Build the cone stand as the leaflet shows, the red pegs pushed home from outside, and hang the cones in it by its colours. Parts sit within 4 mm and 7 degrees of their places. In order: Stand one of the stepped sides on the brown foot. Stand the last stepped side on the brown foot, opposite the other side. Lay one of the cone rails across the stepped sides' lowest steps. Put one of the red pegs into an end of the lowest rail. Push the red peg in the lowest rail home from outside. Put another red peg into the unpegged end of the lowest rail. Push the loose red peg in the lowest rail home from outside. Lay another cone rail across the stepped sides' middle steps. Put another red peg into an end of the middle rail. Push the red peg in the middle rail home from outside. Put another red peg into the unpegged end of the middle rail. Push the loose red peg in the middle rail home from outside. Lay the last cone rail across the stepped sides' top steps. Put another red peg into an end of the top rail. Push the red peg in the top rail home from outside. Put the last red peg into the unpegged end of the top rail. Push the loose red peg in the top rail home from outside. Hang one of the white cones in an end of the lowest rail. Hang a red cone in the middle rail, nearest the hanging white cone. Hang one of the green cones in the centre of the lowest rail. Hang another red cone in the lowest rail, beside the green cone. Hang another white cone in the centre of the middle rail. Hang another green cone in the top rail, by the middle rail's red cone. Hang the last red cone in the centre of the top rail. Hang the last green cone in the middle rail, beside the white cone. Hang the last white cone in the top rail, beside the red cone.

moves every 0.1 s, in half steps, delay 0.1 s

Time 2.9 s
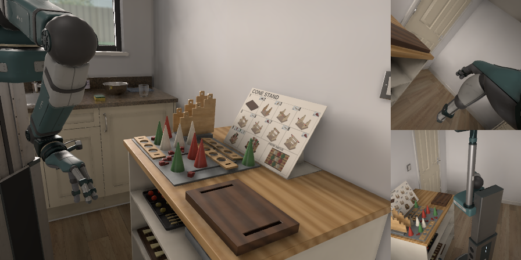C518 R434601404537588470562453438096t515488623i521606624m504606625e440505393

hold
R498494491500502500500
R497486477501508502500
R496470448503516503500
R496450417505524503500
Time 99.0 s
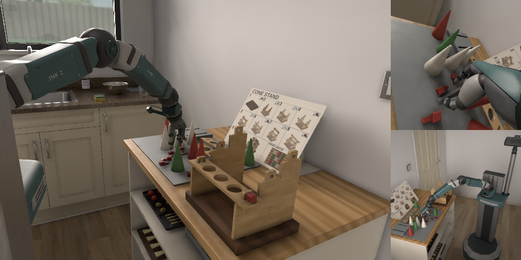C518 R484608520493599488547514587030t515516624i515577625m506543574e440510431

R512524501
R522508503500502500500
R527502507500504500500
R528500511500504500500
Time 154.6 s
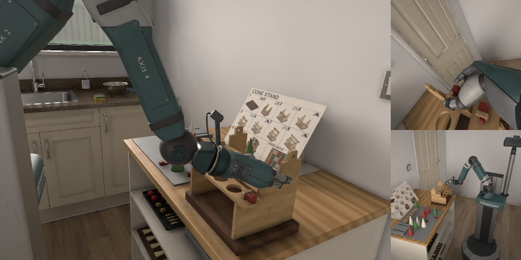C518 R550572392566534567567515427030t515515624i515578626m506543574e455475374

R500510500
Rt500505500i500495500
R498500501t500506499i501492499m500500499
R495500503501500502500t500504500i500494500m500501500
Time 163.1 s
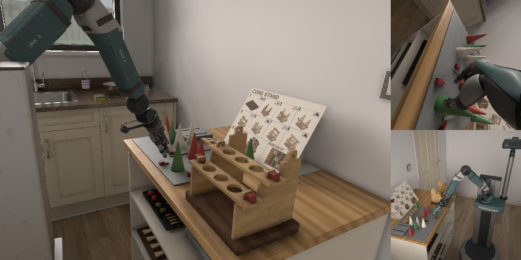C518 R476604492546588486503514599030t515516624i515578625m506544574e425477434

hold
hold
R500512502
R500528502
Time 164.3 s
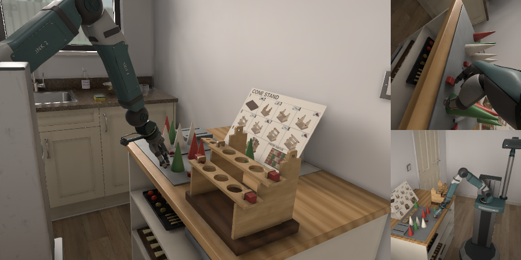C518 R477613489546588486505514599030t515516624i515578625m506544574e430483437

R505500472500504500500
R501500471500504500500
R496500474500504500500
R494500476
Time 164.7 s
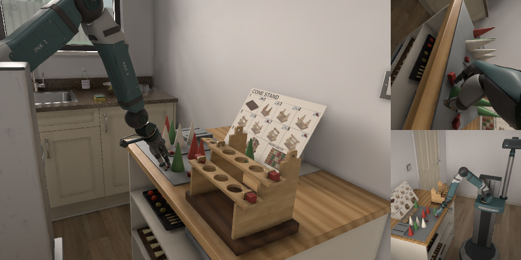C518 R478613484546588484508514599030t515516624i515578625m506544574e431482435

R491498477
R491496479t500506500i500494500
R497484489500502500500t500512500i500488500
R502472499501504502500t500511500i500489500
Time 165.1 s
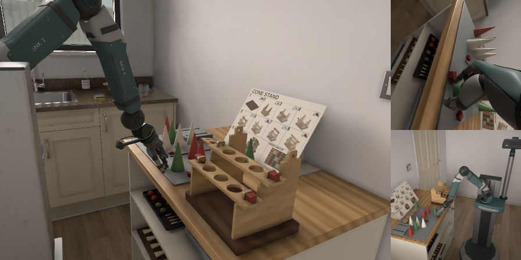C518 R476613479546587484509514599028t515517624i515576626m506544574e430480434

R504460507505516512500t500505500i500494499
R503456513511532521500i500497500
R503456515519550531500t500502499i500495499
R500462516528564538500t501512497i502486496m500500498
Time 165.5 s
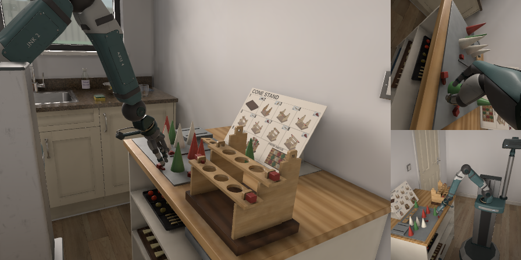C518 R476606480536592483520511597013t515526624i515566625m506544574e427475430

R498478516534570537500t500502500i500497500m500500501
R497496514540570532500t500507499i501494499m500500498
R495514513543564527500t499495502i499508502m500500501
R495524511544558523500
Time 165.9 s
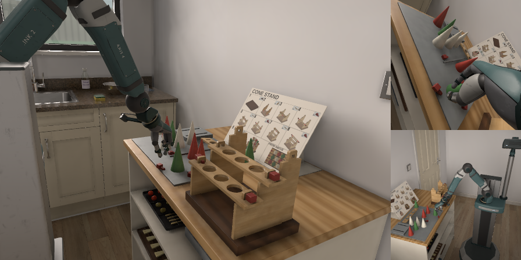C518 R475601484505600496562500579003t516532623i516558624m506544573e426473427

R494524507536542515500
R497516505525524508500
R498508501512512503500
R498504500504504501500
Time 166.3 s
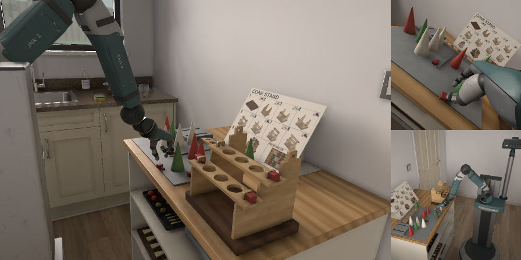C518 R474605487496598522584492554010t515528625i516564625m506544574e429477430

hold
hold
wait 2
R502498500
hold
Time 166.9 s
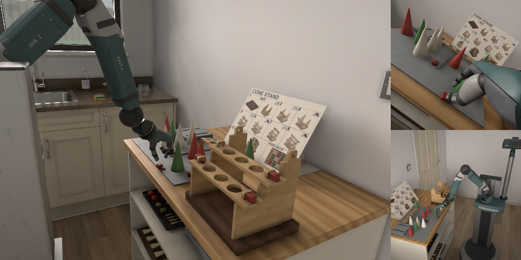C518 R473606487495597523585491553011t515528625i516564625m506544574e429477431

hold
hold
R499500496490492498500t500489500i499512500
R498498489481480493500t500488500i499513500
R496496483468464486500i500510500
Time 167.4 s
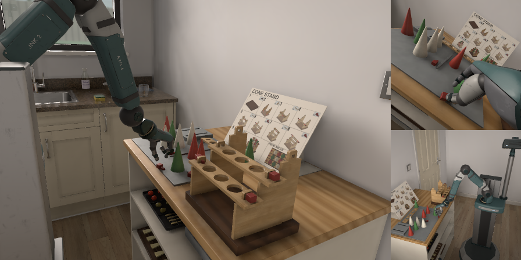C518 R473606486496598521583492555015t515526625i515567625m506544574e429477430

R493496478458446479500
R492496473455434473500
R491498471456430469500
R489500470461428464500
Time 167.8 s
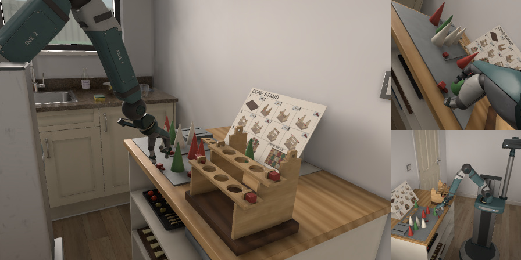C518 R473605481508600494558500581029t515517625i515577625m506544574e427474428

R487500470468430461500
R490500475477446466500
R494500482485464476500
R496500491493482488500
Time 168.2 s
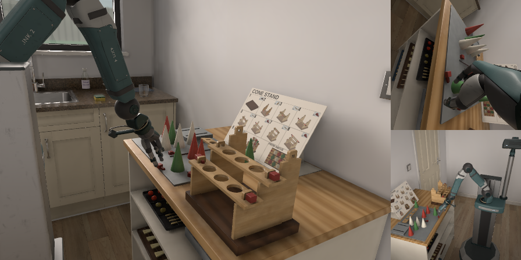C518 R472605474540590483516512598029t515516625i515577625m506544574e425472427

R499500498
hold
hold
R500516498
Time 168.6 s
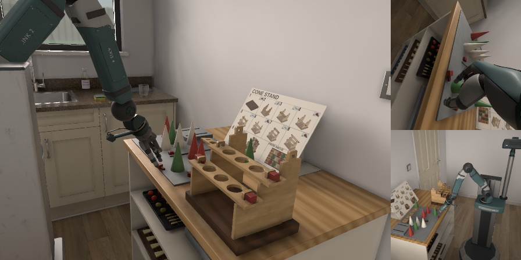C518 R472605473546587483509514599029t515516625i515577625m506544574e424472427

R502532500
R502542500
R501540502
R508526508502502500500
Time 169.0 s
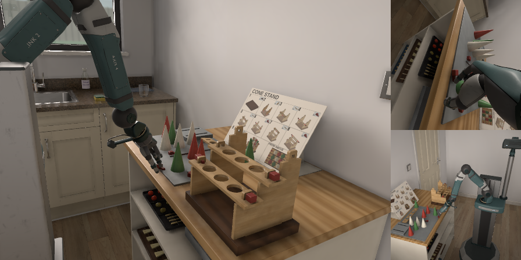C518 R472611473545587483509514599029t515516625i515577625m506544574e428476430

R515510514
R519502515
R517498514t500508500i500494500
R508486508500500500500t500503500i500496500
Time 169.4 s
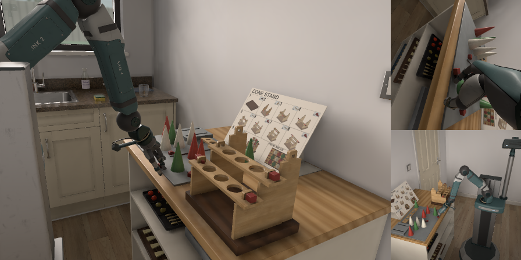C518 R475614476545588483510514599028t515517625i515577625m506544574e430479433

R501472502502502500500t501509499i501492499m500500499
R494468509507508504500t502518496i502484496m500500497
R489472522514516510500t500504500i499496500m500500501
R484480541525526514500t499500501i499500501
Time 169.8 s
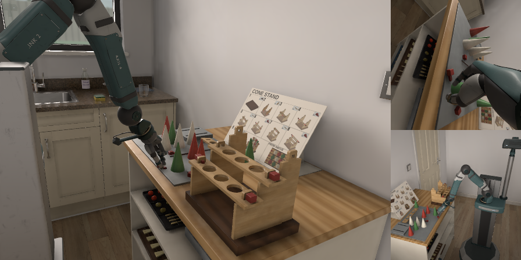C518 R475608478543589485514510598007t516531623i517563623m506544572e428477431

R481484553533530516500t499497501m500500502
R483490545528524513500t501512497i502489497m500500498
R489494530520516509500t500504499i500497499m500500499
R494496515t501510498i501491498m500500498
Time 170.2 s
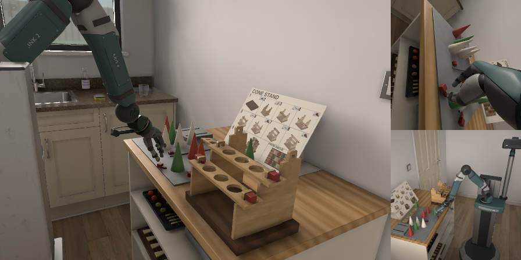C518 R471606487531595496531494595003t516534623i517561623m506544573e426476432

Rt499498501i499503501m500500501
Rt500503499i500497499m500500499
R498500500t499491502i499507502m500500502
hold
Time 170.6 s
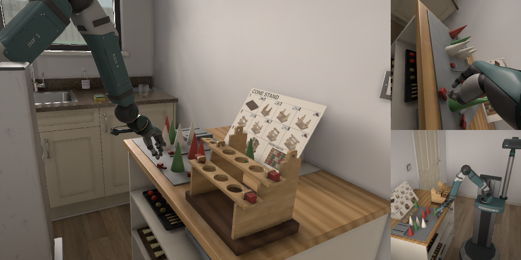C518 R471605489530595498533491594000t516536622i516559623m506544573e425476433

Ri499505502
R502500500503506505500
R504500501505516512500
R504504501508522518500
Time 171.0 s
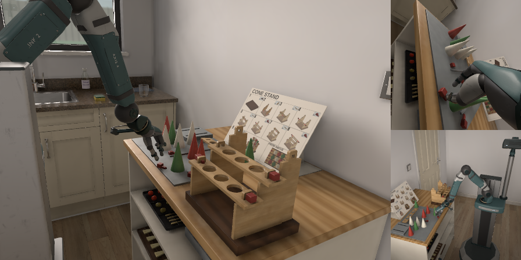C518 R471605489528596498536491593011t515528624i515565626m506544574e425476433

R504510501510524519500
R504520501509520514500
R504532501504510507500
R504534501
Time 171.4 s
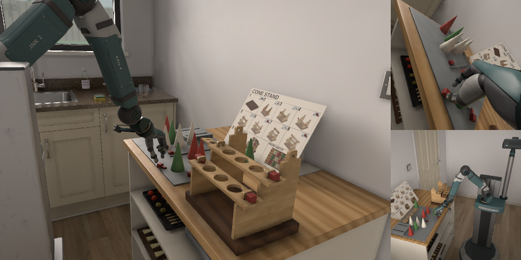C518 R471609489516599501551491586011t515528624i515565626m506544574e427478434

R504530499
R502520499500500500500t500506500i500494500
hold
Ri501494500
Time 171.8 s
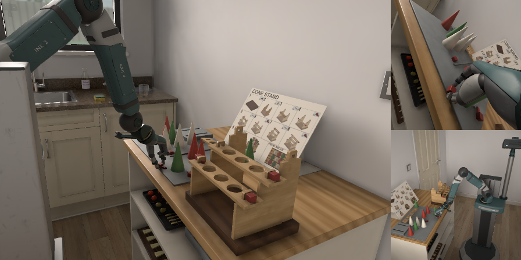C518 R471614489516599501551491585007t515531625i515563626m506544574e430482437

Rt500502499i500496499
Rt501505498i501493498m500500497
Rt501506498
R500500500503506505500t501508498i501494498m500500497
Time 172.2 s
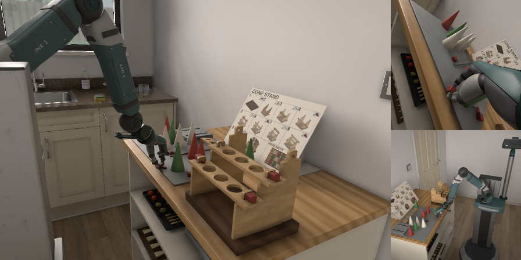C518 R471614489516599501551491585006t515531624i515560626m506544573e430482437

R502500499508514510500t500507499m500500497
R505500497514528518500
R505500495524544528500m500500497
R503500495533554533500
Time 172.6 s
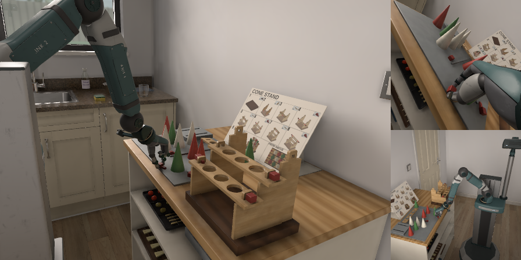C518 R472614489507600507564490576005t515532625i516560626m507544570e431483436

R504502493540556532500m500500497
R502502492535548525500
R501502494527532517500
R501500496517518508500
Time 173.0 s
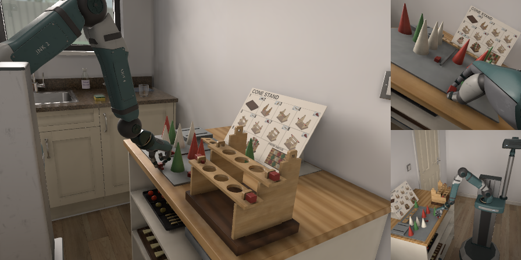C518 R472614489493595532589491545005t515532625i516560626m507544567e433484436

R500500498508508502500
R500492498
R500478500
R500456500496496499500
